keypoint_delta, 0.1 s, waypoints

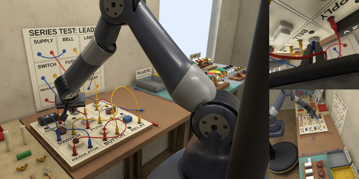R -270 388 810, -18 70 69, -97 -1 -25, 10. Base. Camera 467, 0 34 94, 100 0 0

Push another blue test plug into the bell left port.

R498508503489499497508499502 B500501500
